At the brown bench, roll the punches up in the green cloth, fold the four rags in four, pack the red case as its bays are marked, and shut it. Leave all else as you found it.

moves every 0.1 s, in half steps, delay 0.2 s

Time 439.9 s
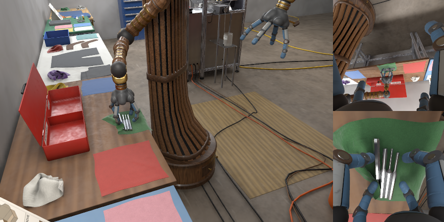C531 R436680543500600500591500459088t500446679i554500679m500553679r446501679e431594646 L615588554466594497573525436195t500610679i646500657m500390679r354500657e660532658

R499500502500492500500
R499500504500490500500
R499500504500490500500r501501499
R501502503500492500500
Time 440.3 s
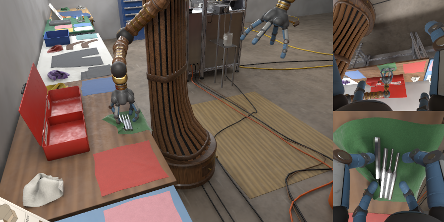C531 R436680543500600500594500465088t500446679i554500679m500553679r446500679e431593646 L615588554466594497573525436195t500610679i646500657m500390679r354500657e660532658

R501502503499496504500
R501502503495498507500
R503502503495500507500
R503502503495500507500r500501501
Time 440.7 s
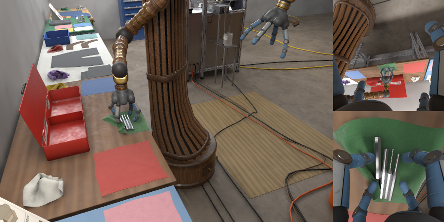C531 R436680543498600499595502469088t500446679i554500679m500553679r446500678e430592646 L615588554466594497573525436195t500610679i646500657m500390679r354500657e660532658

R501504503496500509500
R501504503497500507500
R503502503
R504502506m501501500
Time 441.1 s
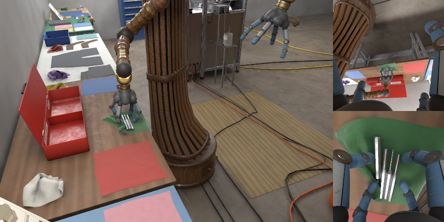C531 R437681543492600496595507469088t500446679i554500679m500553679r445500679e431592648 L615588554466594497573525436195t500610679i646500657m500390679r354500657e660532658

R506502507500502500500
R508502507m501502501
R509502505i502501501r502501500
R509504505
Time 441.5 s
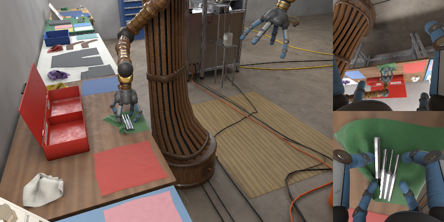C531 R437681543491599495594507468088t500446679i553499678m500553679r445500679e431593648 L615588554466594497573525436195t500610679i646500657m500390679r354500657e660532658

R508504507500502500500
R508504507i502502501m501503501
R508504507m501503500r503501499
R509504505i503502501m502504500
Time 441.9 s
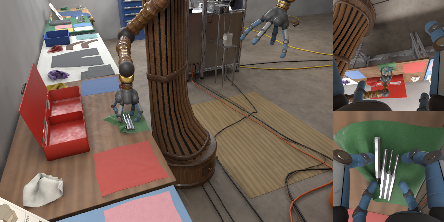C531 R439681544491599495594507467088t500446679i553499679m499553679r445500679e432593649 L615588554466594497573525436195t500610679i646500657m500390679r354500657e660532658

R509504505r503502499
R508502507500502500500i504502501
R508502507
Ri505502501
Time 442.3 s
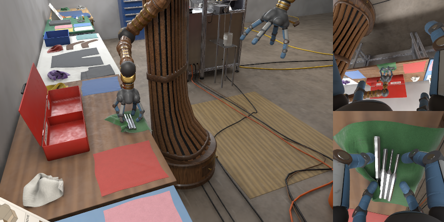C531 R440681544491599496594507467089t500446679i552500679m500555678r446500679e432593649 L615588554466594497573525436195t500610679i646500657m500390679r354500657e660532658

R502504505m500502501
Rm500501501
hold
Ri505501501
R500502504t500499500i507501501m500503501r500502500
R499498504501500498500r499502500
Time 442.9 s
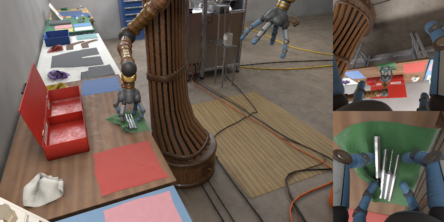C531 R441681545491599496594507466090t500446679i554500679m500555679r446500679e433594650 L615588554466594497573525436195t500610679i646500657m500390679r354500657e660532658

R497492501t500497500i508501501m500505501r497502500
R497488501501500498500
R497486503501500496500t500497500i501499500m500502499r496500500
R495488502i498499499m500500499r497499500
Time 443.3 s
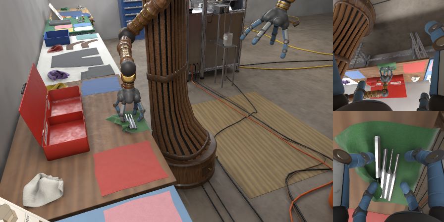C531 R441680545492600496594506466095t500444679i561501680m500558680r444501679e433594650 L615588554466594497573525436195t500610679i646500657m500390679r354500657e660532658

R493486502501500496500t500500499i496499499m500498499r500498500
R493482502501502496500t500501500r501499500
R491476501502502494500t500502500i496500500m500498500r502499500
R491474501502502494500t500503500i496500500m500496500r504500500
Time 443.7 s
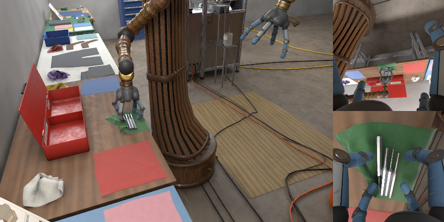C531 R440677545495600497594504466097t500442679i559500679m500558679r442500679e432593649 L615588554466594497573525436195t500610679i646500657m500390679r354500657e660532658

R490476503502504494500t500501500i499500500m500499500r501500500
R490476503502504494500t500501500i498500500m500499500r502500500
R486478503502502494500t500505499i493500499m500494499r506500499e502504494
R476486502502502494500t500503500i496500500m500497500r503500500e517520496
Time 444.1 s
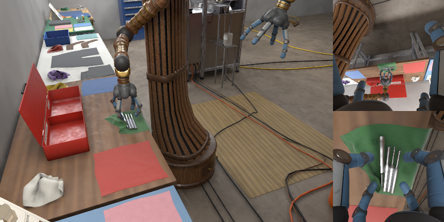C531 R439672545498600499593501463092t500444679i556500679m500556679r444500679e430591649 L615588554466594497573525436195t500610679i646500657m500390679r354500657e660532658

R470496501502504494500t500502500i497500500m500496500r504500500e521526495
R467498503502504494500i500500501m500500501r500500501e509514493
R466498504502502494500t500504500i496500500m500496500r504500500
R465496502501502496500t500503499i496500499m500496499r504500499
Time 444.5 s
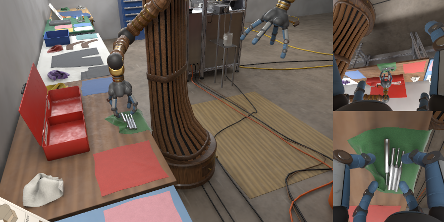C531 R434669545503600501592498461085t500447679i552500679m500552678r449500679e433594649 L615588554466594497573525436195t500610679i646500657m500390679r354500657e660532658

R465496502501502496500t500500501i499500500m500499500r501500500
R467496503502502494500t500504500i497500500m500497500r503500500
R467498503502504494500t500502500i497500500m500497500r503500500
R467498503501504496500t500501500i499500500m500500501r500500501
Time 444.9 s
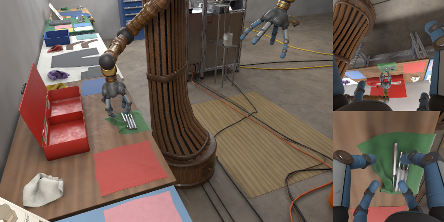C531 R426669545507600503591495460080t500450679i549500678m500549678r451500678e431593647 L615588554466594497573525436195t500610679i646500657m500390679r354500657e660532658

R471496502501502496500t500504500i496500500m500496500r503500500
Rt500503499i496500499m500496499r504500499
R497498503t500501500i500499500m500499500r501500500
Rt500500501i500499500m500499500r501500500
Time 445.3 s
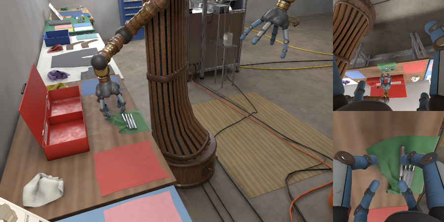C531 R420669545510599504590492458073t500454679i546500679m500546679r454500679e429591645 L615588554466594497573525436195t500610679i646500657m500390679r354500657e660532658

Rt500503500i496500499m500495499r505500499
R497500503501496498500t500503500i498500500m500498500r502500500
R493504506502486494500t500503499i497500499m500496499r504500499
R490508509505478491500t500500501i501500501m500501501r499500501
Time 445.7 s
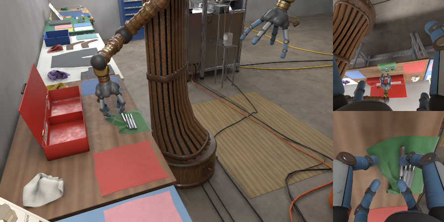C531 R420669545510599504591492458067t500456679i543500678m500542678r457500678e429591645 L615588554466594497573525436195t500610679i646500657m500390679r354500657e660532658

R489510511506476489500t500501500i499500500m500499500r501500500
R488510510506476489500t500505498i493500498m500493498r507500498
R488508510506476489500t500502500i498500501m500499501r501500501
R489508511506474489500t500502500i498500500m500497500r503500500
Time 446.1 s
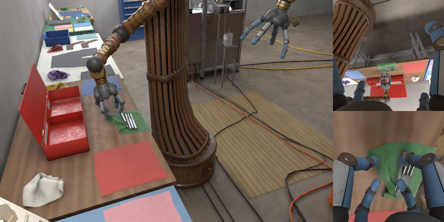C531 R419671547516598510595487473064t500458679i542500678m500542678r458500678e426588642 L615588554466594497573525436195t500610679i646500657m500390679r354500657e660532658

R489510511506474489500t500498501i503500501m500502501r498500501
R493512508505480491500t500502499i497500499m500497499r503500499
R496516505502490494500t500506498i491500497m500491497r509500497
R499520504t500499500i501500500m500501500r499500500
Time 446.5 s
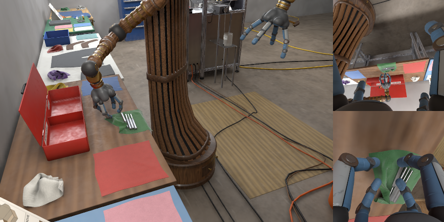C531 R417673549521596518598480490060t500460678i540500678m500539678r461500678e421585637 L615588554466594497573525436195t500610679i646500657m500390679r354500657e660532658

R499520504500500500500t500498502i503500502
R501518503t500497502m500506502r495500502
R501514503
R499512504m500501501
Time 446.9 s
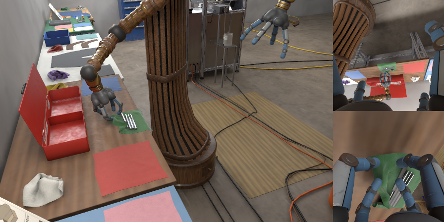C531 R416677549522595520597479493058t500460679i539500678m500538678r462500678e421586635 L615588554466594497573525436195t500610679i646500657m500390679r354500657e660532658

R497510503
R497508501t500501500i498500500m500499500r501500500
R500508500t500505498i492500497m500492497r508500497
R500508500t500509497i485500494m500485494r514500495
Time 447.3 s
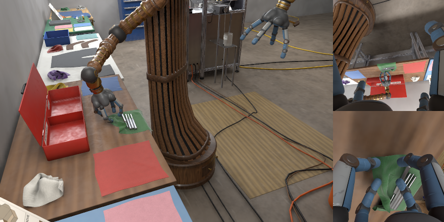C531 R416680549522596520598479493058t500462678i540500679m500540679r461500679e422586634 L615588554466594497573525436195t500610679i646500657m500390679r354500657e660532658

R500506500t500512495i480500491m500480492r519500492
R498504499t500509497r515500494
R496500499t500507498i490500497m500491497
Rt500504499m500495499r505500499
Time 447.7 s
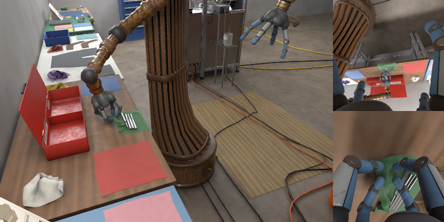C531 R416681549522596520598479493036t500471675i526500674m500526674r474500674e422587633 L615589554466594497573525436195t500610679i646500657m500390679r354500657e660532658

R497500501t500504499i496500500r504500499
R497502501499500502500t500501501i500500502m500500502r500500502
R497502501497500503500t500492506i512500508m500511508r488500508
R497500501494500504500t500493506i510500508m500509508r490500508
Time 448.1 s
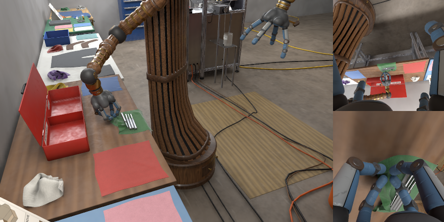C531 R415681548522596520598479493018t500479673i516500671m500517671r484500670e422587633 L615588554466594497573525436195t500610679i646500657m500390679r354500657e660532658

R497500501493500506500t500496504
R497504501493500506500t500498504i499500502m500499502r500500503e511512511
R496506500493500506500t500496502i499500499m500499499r498499501e518520509
R498508499495500507500t500501499i490500495m500490495r506498497
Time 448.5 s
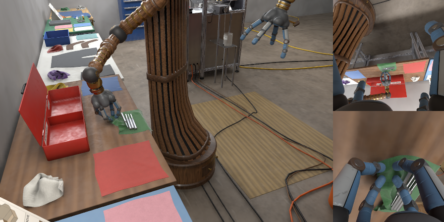C531 R415681548518597516598483494029t500477676i526500679m500526679r477501677e422587635 L615588554466594497573525436195t500610679i646500657m500390679r354500657e660532658

R498508499495500507500t500507497i483500491m500482491r514498493
R497506501494500504500t500509496i481500490m500480490r517499491
R497504501495500502500i487500494m500487494r512500494e510510508
R497500501496500505500
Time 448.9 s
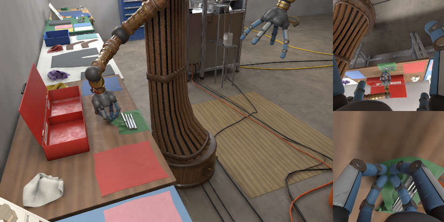C531 R414682547513598513599487494010t500483674i513500673m500513673r486500673e425589638 L615589554466594497573525436195t500610679i646500657m500390679r354500657e660532658

R500500500496500505500t500503499
R498502499495500502500i495501498m501494497r506500497
R497502501495500502500t500499502i501502501m501500500r501500500
R497502501496500505500i500501501m500499500r502500500
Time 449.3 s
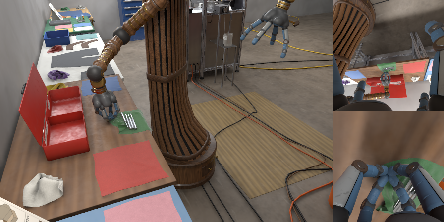C531 R414682547510599509599490494005t500485673i510499672m500510673r488500673e427591640 L615588554466594497573525436195t500610679i646500657m500390679r354500657e660532658

R497502501496500505500t500501500i497501499m500496498r504499498
R497504501497500503500t500503499i494501497m500492496r507499497
R497504501497500503500t500504498i492501495m500490495r509499495
R498504499497500503500t500505498i492500495m500490495r510499495
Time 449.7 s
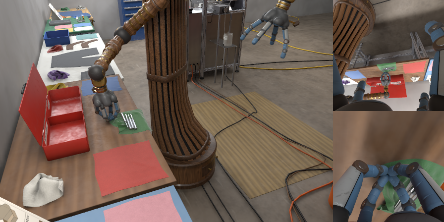C531 R413682546507600506600493495006t500486674i510500673m500511673r487501673e427591642 L615588554466594497573525436195t500610679i646500657m500390679r354500657e660532658

hold
Ri492501495
Rt500505497i491502495m500490494r510499494
hold
R499500504499502502500
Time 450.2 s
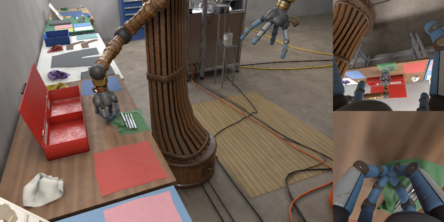C531 R413682546506600505600494495004t500486674i510498673m500510673r488501674e428591643 L615588554466594497573525436195t500610679i646500657m500390679r354500657e660532658

R500492506497504503500
R502484507497508503500
R504478508497510503500t500502499i496502498m500495497r506499497
R507474511496510505500t500498501i502502501m500500501r500499500
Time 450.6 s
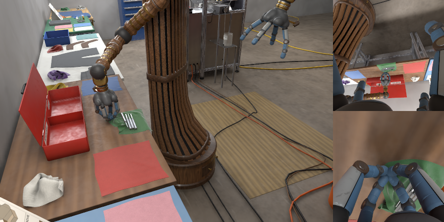C531 R413681546505600504600496493004t500486674i509498673m500510673r488501674e428591644 L615588554466594497573525436195t500610679i646500657m500390679r354500657e660532658

R511474515496512505500i502502501
R515474516495512507500
R517474517495514507500r501500500
R512476513496512505500
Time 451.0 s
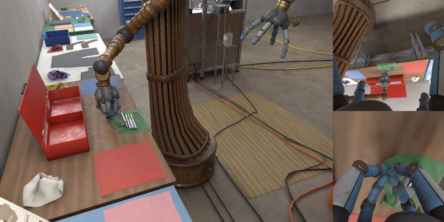C531 R415676548501600501599499484008t500484675i511499674m500512675r487500674e431591649 L615588554466594497573525436195t500610679i646500657m500390679r354500657e660532658

R505488508497506503500
Rt500501500i499501500
R499500502
hold
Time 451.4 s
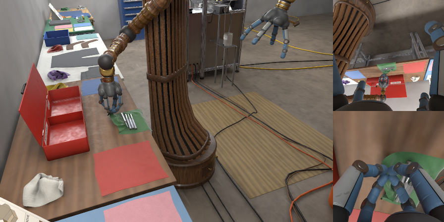C531 R417673550497600498597502477008t500484675i511499674m500512676r487500675e434592654 L615588554466594497573525436195t500610679i646500657m500390679r354500657e660532658

Rr502500499
hold
Re484486496
Re472472496
Re470468495
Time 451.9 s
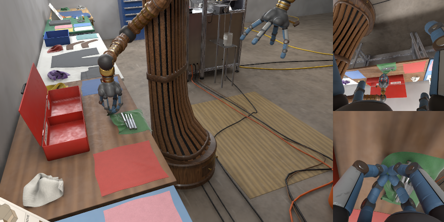C531 R417673550497600498597502478008t500484676i511499675m500512676r487500675e434592654 L615588554466594497573525436195t500610679i646500657m500390679r354500657e660532658

Re472468494
R506492507499504502500
R513480516496510505500e529522519
R518472522495512507500e553546530
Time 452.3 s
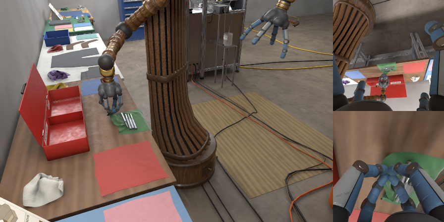C531 R417673550497600498597502478008t500484676i511499675m500512676r487500675e428585654 L615588554466594497573525436195t500610679i646500657m500390679r354500657e660532658

R519470522495514507500t500502500i498501499m500496498r503500499e550538527
R518478520497512507500t500503499i496501498m500494497r505500498e532520523
R517488517497510507500t500502500i497501499m500496498r503500499e521510518
R516494514497510507500i498501500m500497499
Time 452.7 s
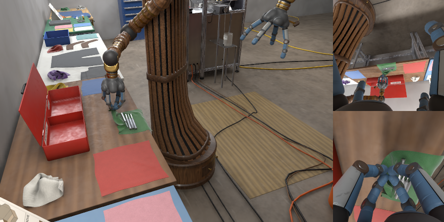C531 R421667553492600495595506469008t500484676i511499675m500512676r487500675e436591660 L615588554466594497573525436195t500610679i646500657m500390679r354500657e660532658

R516494514496510509500
R518494515496510509500t500502499m500496498
R520494516497508507500i497501499e503494514
R514494514498506506500e494488511
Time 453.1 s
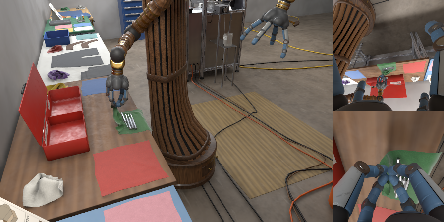C531 R424665556485599494592511462007t500485677i511499675m500512676r487500675e441593665 L615588554466594497573525436195t500610679i646500657m500390679r354500657e660532658

hold
Rr504500499
hold
hold
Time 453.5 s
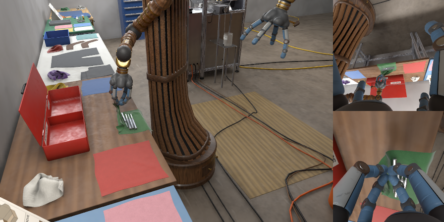C531 R427664558481598493589515457007t500485677i510499675m500512676r487500675e441592668 L615588554466594497573525436195t500610679i646500657m500390679r354500657e660532658

Rt500503499
hold
Rm500495498
hold
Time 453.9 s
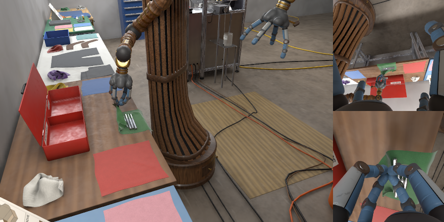C531 R427665558481598493589514457007t500485677i510499675m500512676r488500676e441592667 L615588554466594497573525436195t500610679i646500657m500390679r354500657e660532658

hold
Ri496501498
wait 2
Re493492497
Re478478496
Re470470495
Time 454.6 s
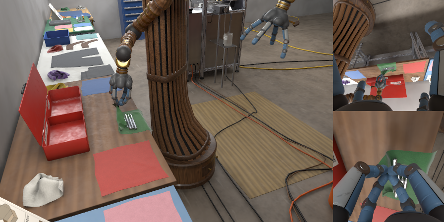C531 R427665558481598493589514458007t500485677i510499676m500512677r488500676e441592667 L615588554466594497573525436195t500610679i646500657m500390679r354500657e660532658

Re466468494
R501500503e470470495
R514502509498500506500e501496509
R525504518495500513500e526512522
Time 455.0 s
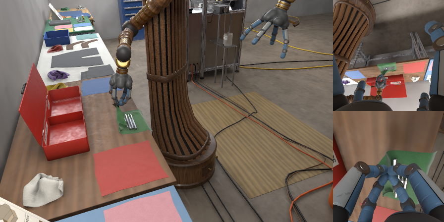C531 R427665558481598493589515457007t500485677i510499676m500512677r488500676e435586667 L615588554466594497573525436195t500610679i646500657m500390679r354500657e660532658

R533506521492500516500e515500523
R533506521493500519500e493480512
R527510519494500515500e488482504
R520514514496500511500e492490499
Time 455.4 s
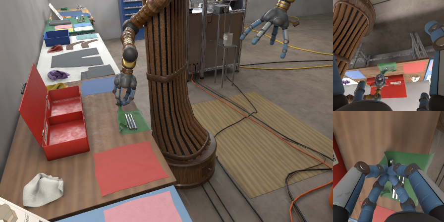C531 R432666561473596490588520457007t500485677i510499676m500512677r488500676e437585670 L615588554466594497573525436195t500610679i646500657m500390679r354500657e660532658

R517516511496500509500e500502500
R519514511496500509500e508508501
R521516512496500509500e506508500
R521516512496500509500e500502496
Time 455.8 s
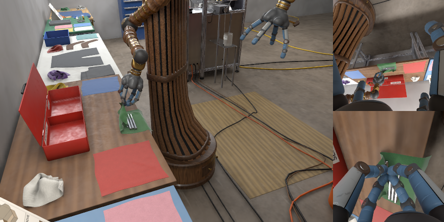C531 R436668563463592487585528456007t500485677i510499676m500512677r488500676e436582671 L615588554466594497573525436195t500610679i646500657m500390679r354500657e660532658

R515518510497500507500e500504494
R512520507498500506500e506512496
R511522506498500506500e501510492
R510520508498500506500e494504487
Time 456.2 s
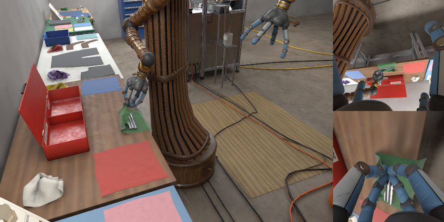C531 R440672565457589484583533455007t500485677i510499676m500512677r488500676e436583671 L615588554466594497573525436195t500610679i646500657m500390679r354500657e660532658

R506512507499500504500e493500491
hold
hold
R501500503501500496500e507506505
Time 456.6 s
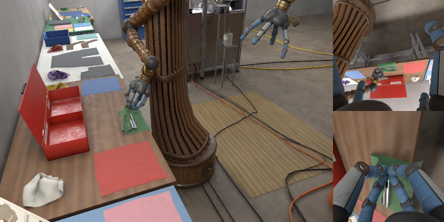C531 R442676566453587483582535455007t500485677i510499676m500512677r488500676e436584670 L615588554466594497573525436195t500610679i646500657m500390679r354500657e660532658

R500502504504500491500e514508509
R500504504502500488500
R500504504502500488500i497501499
R500502504504500489500t500502499i498501499m500496498
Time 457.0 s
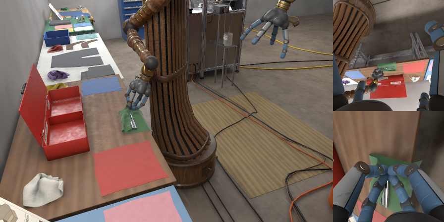C531 R443677566456589484583533455007t500485677i510499676m500512677r488500676e437585671 L615588554466594497573525436195t500610679i646500657m500390679r354500657e660532658

R502502505504500489500r503500498
R502500505504500489500t500501500i501501500m500499499r501500500
R504498506504500491500t500497501i506501502m500504501r496500501
R504498506504500491500t500494502i510501503m500509502r492500502
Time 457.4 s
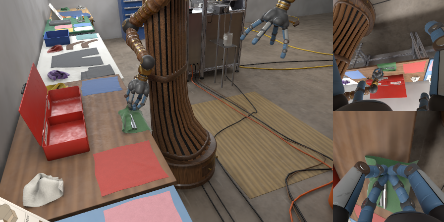C531 R443678567464592487586527456007t500485677i510499676m500512677r487500676e437584671 L615588554466594497573525436195t500610679i646500657m500390679r354500657e660532658

R504498506504500491500t500495501i508500502m500507502r493500502
R502498505502500490500t500494501i509500502m500509502r492500502
R502498505502500490500t500498500i504500501m500504501r496500501
R502496505503500493500t500494500i506500500m500506500r494500500e506504502
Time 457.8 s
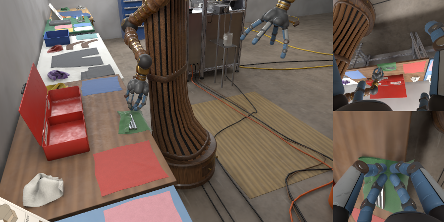C531 R445678567471595489587522457019t500480679i519500678m500519678r481500678e435582671 L615588554466594497573525436195t500610679i646500657m500390679r354500657e660532658

R504496506503500493500t500498500i502500500m500502500r498500500e511510504
R507490505502500494500t500494500i506500500m500506500r494500500
R509484505t500498500i503500500m500503500r497500500e486488493
R509480505t500494500i507500500m500507500r493500500
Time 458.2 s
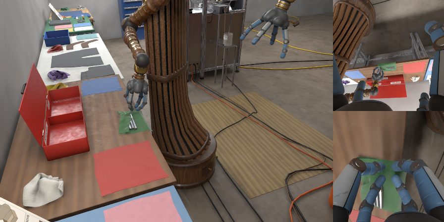C531 R446677568477597491589517457030t500475679i524500679m500525679r476500679e436582672 L615588554466594497573525436195t500610679i646500657m500390679r354500657e660532658

R509480505t500498500i503500500m500503500r497500500
R509480504t500493500i507500500m500507500r493500500
R510480502t500497500i502500500m500502500r497500500
R516476487499500502500t500495500i505500500m500505500r495500500e515528493
